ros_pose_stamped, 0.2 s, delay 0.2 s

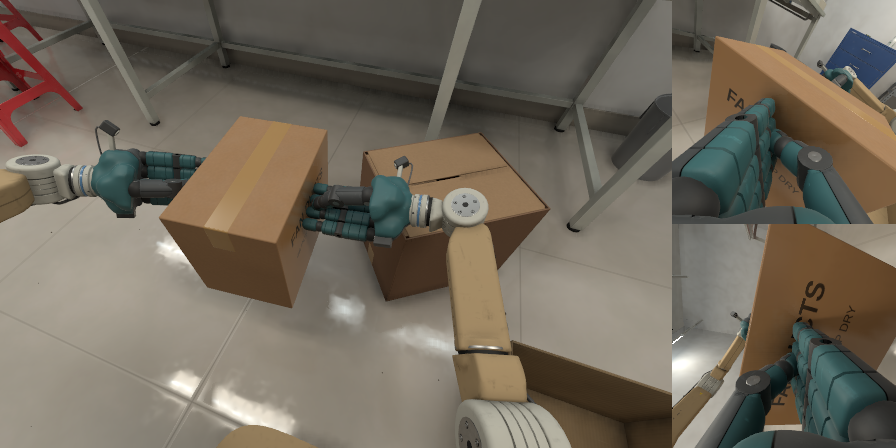R 625 198 444, -5 98 -19, 26 -17 -95, 0, tips 0 12 180, 43 23 197, 14 23 197, -14 23 197, -43 23 197. L 578 459 444, 51 -82 -26, -69 -57 45, 0, tips 0 -13 179, 43 -23 197, 14 -23 197, -14 -23 197, -43 -23 197. Head 20 52. Camera 251 30 899, 58 21 -79, 34 -94 0
right_pose: {position: {x: 0.6246, y: 0.1976, z: 0.4440}, orientation: {x: -0.763, y: -0.118, z: -0.063, w: 0.633}}
right_gripper: {position: 0.0000}
right_thumb: {thumb_x: 0.0000, thumb_y: 0.0122, thumb_z: 0.1802}
right_index: {index_x: 0.0427, index_y: 0.0227, index_z: 0.1969}
right_middle: {middle_x: 0.0142, middle_y: 0.0228, middle_z: 0.1969}
right_ring: {ring_x: -0.0142, ring_y: 0.0228, ring_z: 0.1969}
right_little: {little_x: -0.0427, little_y: 0.0227, little_z: 0.1969}
left_pose: {position: {x: 0.5784, y: 0.4589, z: 0.4437}, orientation: {x: 0.766, y: -0.208, z: 0.448, w: 0.412}}
left_gripper: {position: 0.0000}
left_thumb: {thumb_x: 0.0000, thumb_y: -0.0131, thumb_z: 0.1794}
left_index: {index_x: 0.0427, index_y: -0.0229, index_z: 0.1969}
left_middle: {middle_x: 0.0142, middle_y: -0.0230, middle_z: 0.1969}
left_ring: {ring_x: -0.0142, ring_y: -0.0230, ring_z: 0.1969}
left_little: {little_x: -0.0427, little_y: -0.0228, little_z: 0.1968}
head: {pan: 0.351, tilt: 0.901}

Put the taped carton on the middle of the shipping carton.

right_pose: {position: {x: 0.6669, y: 0.1785, z: 0.5374}, orientation: {x: -0.751, y: -0.109, z: -0.076, w: 0.647}}
right_thumb: {thumb_x: 0.0000, thumb_y: 0.0420, thumb_z: 0.1572}
right_index: {index_x: 0.0427, index_y: -0.0159, index_z: 0.1844}
right_middle: {middle_x: 0.0142, middle_y: 0.0150, middle_z: 0.1960}
right_ring: {ring_x: -0.0142, ring_y: 0.0150, ring_z: 0.1960}
right_little: {little_x: -0.0427, little_y: -0.0150, little_z: 0.1844}
left_pose: {position: {x: 0.6296, y: 0.4120, z: 0.5318}, orientation: {x: 0.747, y: -0.230, z: 0.443, w: 0.440}}
left_thumb: {thumb_x: 0.0000, thumb_y: -0.0395, thumb_z: 0.1594}
left_index: {index_x: 0.0427, index_y: 0.0209, index_z: 0.1818}
left_middle: {middle_x: 0.0142, middle_y: -0.0130, middle_z: 0.1959}
left_ring: {ring_x: -0.0142, ring_y: -0.0130, ring_z: 0.1959}
left_little: {little_x: -0.0427, little_y: 0.0223, little_z: 0.1808}
